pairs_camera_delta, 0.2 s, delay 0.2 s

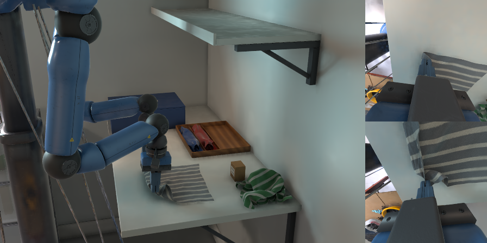R -93 222 1278, -5 94 33, 97 -2 23, 2. L -143 145 1479, -6 94 33, 97 -2 23, 2. Base. Camera 709, -1 -94 -35

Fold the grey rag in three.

R: position x=-20 y=+21 z=+1 rotation rx=-0.8 ry=-1.1 rz=+3.1 grip=-2 | L: position x=-21 y=+23 z=+4 rotation rx=-0.5 ry=-1.1 rz=+2.9 grip=-2 | base forward=+0 left=+0 turn_left=+0.0
